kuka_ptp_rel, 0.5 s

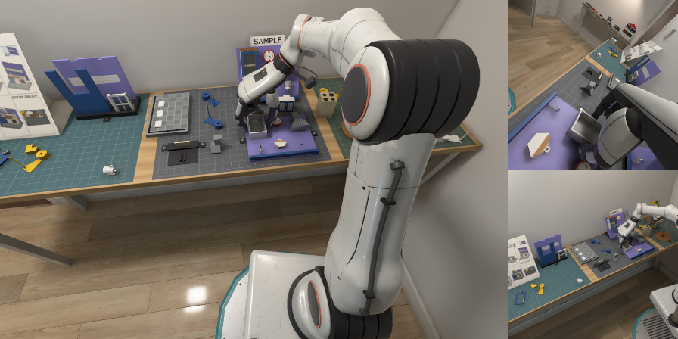R joints -8 22 91 12 89 -135, 567 204 40, 0 -1 -100, -24 97 -1, 38, tips 22 26 176, 21 107 178, 9 63 90, -14 61 80, -32 59 73. Torso joints 327. Base. Camera 13 163 581, 56 5 -83, 9 -100 0

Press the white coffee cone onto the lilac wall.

PTP_REL {A1 0.03, A2 -0.39, A3 -0.59, A4 -0.57, A5 1.02, A6 0.19}
GRIP(41.5)
SET_thumb({thumb_x -1.1, thumb_y -0.6, thumb_z 0.0})
SET_middle({middle_x 0.0, middle_y 0.0, middle_z 9.0})
SET_ring({ring_x 0.2, ring_y -3.7, ring_z 9.7})
SET_little({little_x 0.8, little_y -3.1, little_z 7.3})
